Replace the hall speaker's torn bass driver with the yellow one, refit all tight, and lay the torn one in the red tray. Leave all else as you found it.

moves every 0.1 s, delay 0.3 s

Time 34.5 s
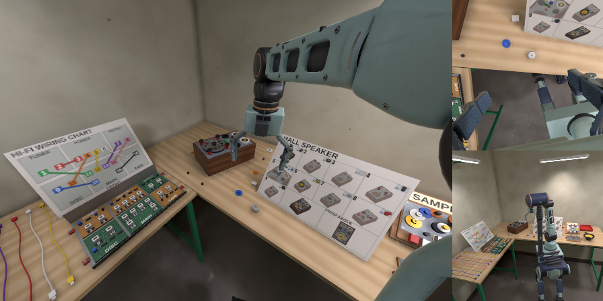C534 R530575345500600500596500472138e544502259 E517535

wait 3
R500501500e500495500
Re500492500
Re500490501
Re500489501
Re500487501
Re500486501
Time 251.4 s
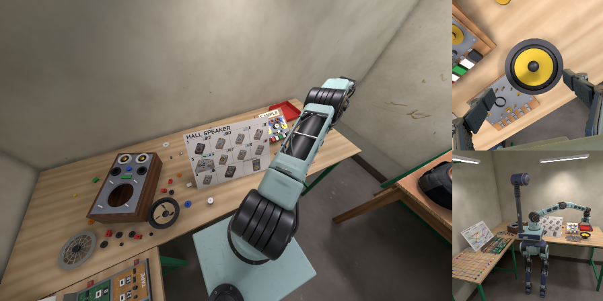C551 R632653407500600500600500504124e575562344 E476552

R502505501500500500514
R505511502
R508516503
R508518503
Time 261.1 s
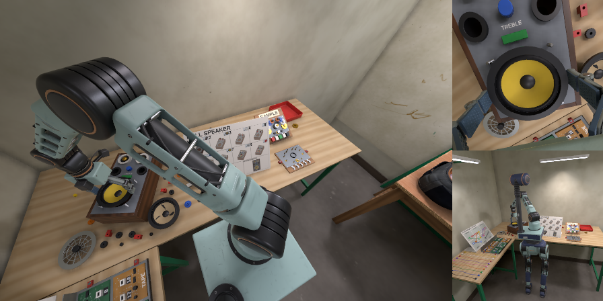C551 R390648313500600500600500504133e461528299 E476552

R500506501
R500507501
R500506500
R500506500
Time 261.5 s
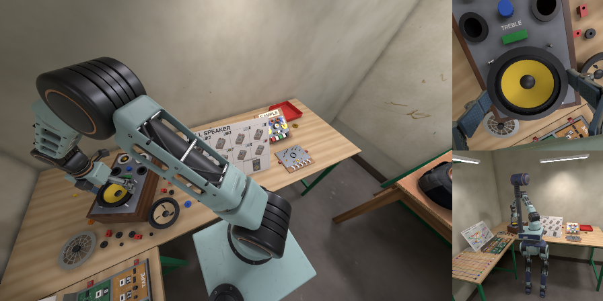C551 R390648313500600500600500504133e461528299 E476552

R501507500
R501506500
R500505500
R500503500
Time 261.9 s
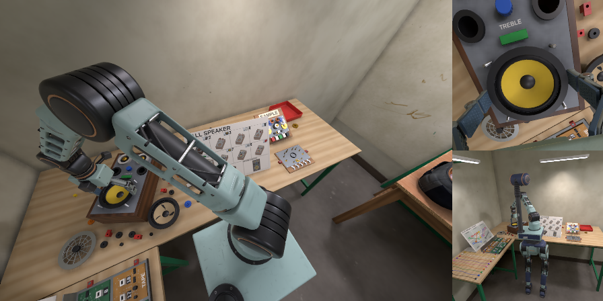C551 R390652313500600500600500504133e459530300 E476552

R500502500
hold
hold
R500500500500500500510
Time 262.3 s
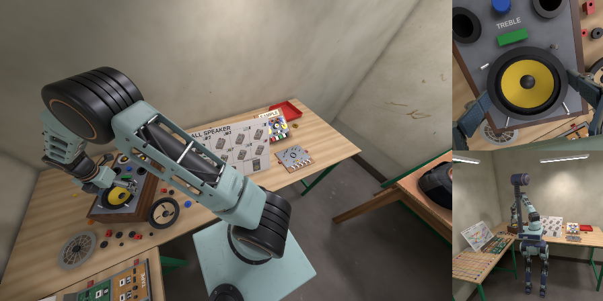C551 R390655314500600500600500504133e458532300 E476552

hold
hold
hold
hold
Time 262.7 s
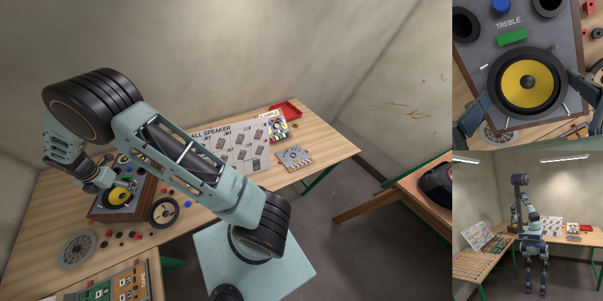C551 R390656314501600500600499504134e458532300 E476552

R500496500
R500490500
R500483500
R501480500
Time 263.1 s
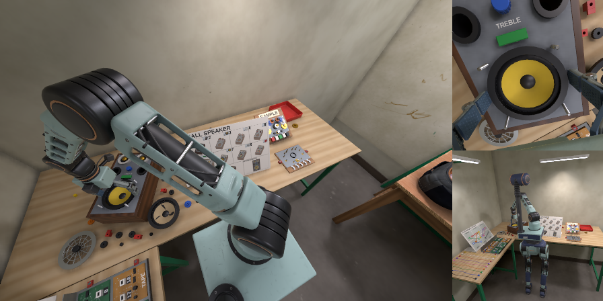C551 R390656314500600500600500504138e458532300 E476552

R501478500
R500478499
R500486499
R500496500500500500500
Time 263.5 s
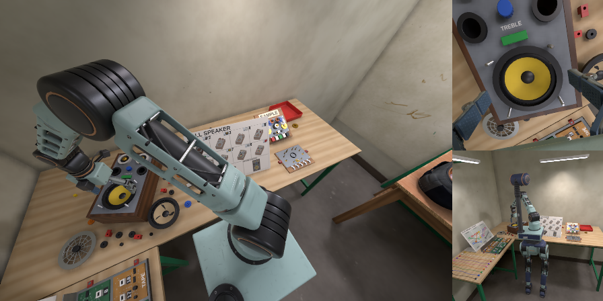C551 R390648314500600500600500504138e460529300 E476552

hold
hold
hold
B500505500
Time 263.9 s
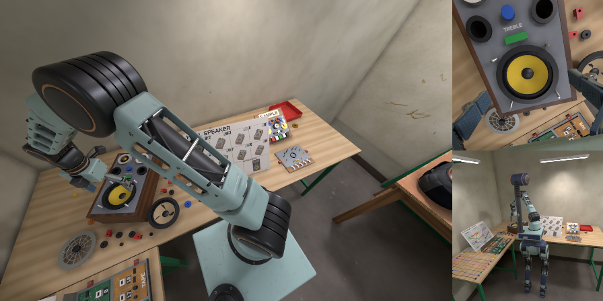C551 R390643313500600500600500504138e462526299 E476552

B500513500
B500520500
B500521500
B500517500
hold
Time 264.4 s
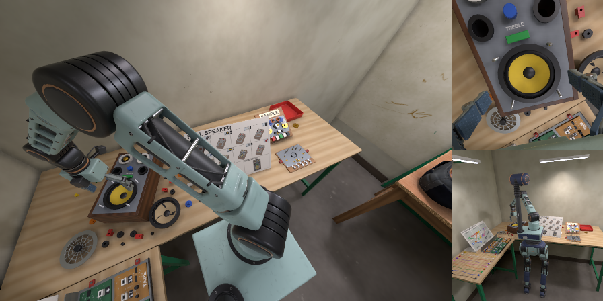C552 R389643314500600500600500504138e462526299 E476552

hold
hold
hold
hold
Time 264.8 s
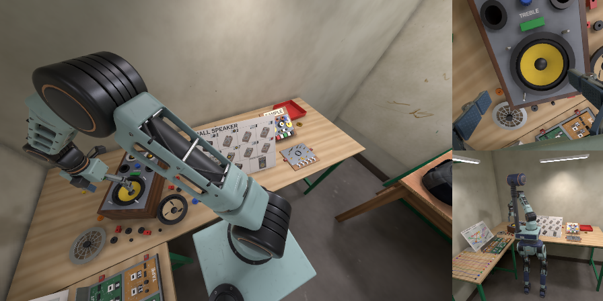C551 R390644314500600500600500504138e463526299 E476552

hold
R495490492500500500460
R489482483500500500460
R480485470500500500460
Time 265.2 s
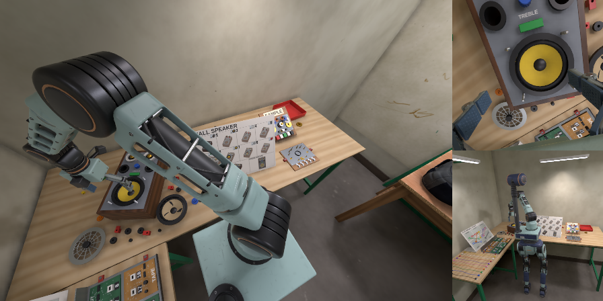C551 R390644314500600500600500504138e462526299 E476552

R474494460500500500460
R471499454500500500460
R470500453500500500460
R471500455500500500460
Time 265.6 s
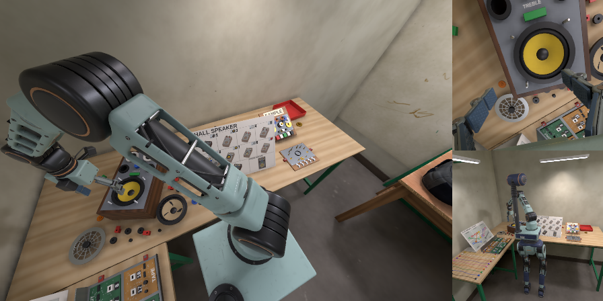C551 R385638307500600500600500504115e461526295 E476552

R471502456500500501466
R472508456
R475516460
R482532473
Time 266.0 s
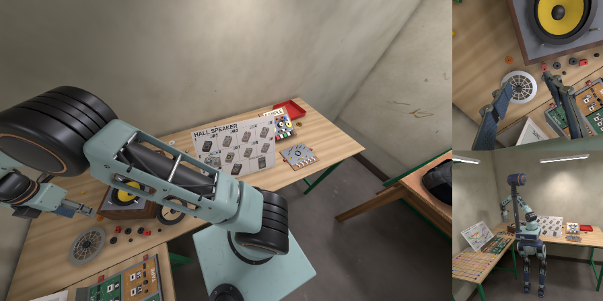C551 R373638287501600500600499504057e453533285 E476552

R491545487
R497547496
R499542499
R500534500
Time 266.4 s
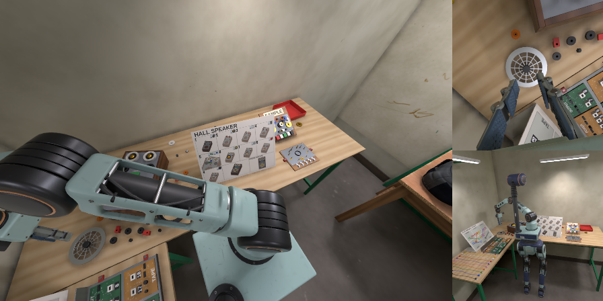C551 R362646270500600500600500504037e444545277 E476552

R500525501
R500513501
R500504501
hold
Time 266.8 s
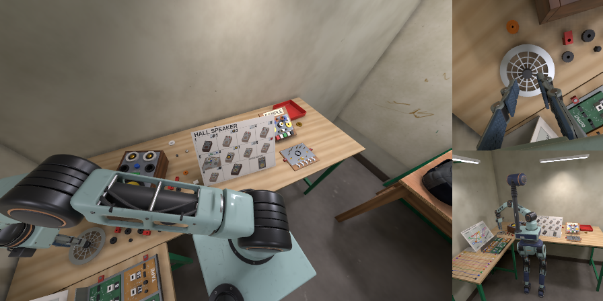C551 R362664269500600500600500504037e440555276 E476552

R500500500
R500501500
R500509500
R500516500
R499519500
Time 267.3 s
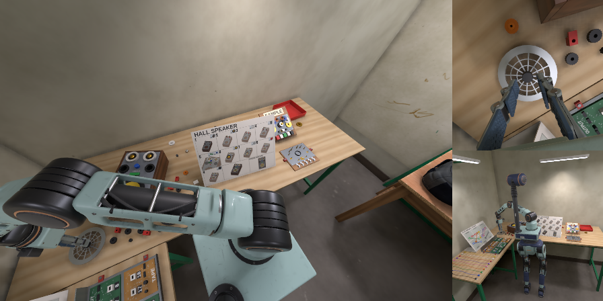C551 R362667269500600500600500504037e439557276 E476552

R500516500
R500509500
hold
R500500499
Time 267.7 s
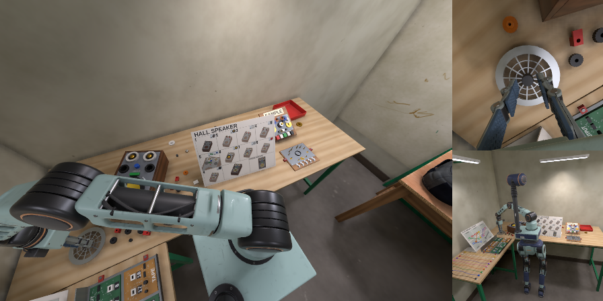C551 R361673269500600500600500504037e438561276 E476552

hold
R500500500500500500475
hold
hold
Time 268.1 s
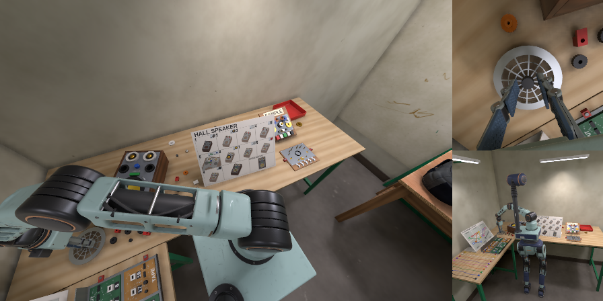C551 R361675269500600500600500504037e438562275 E476552

hold
hold
hold
R500498500
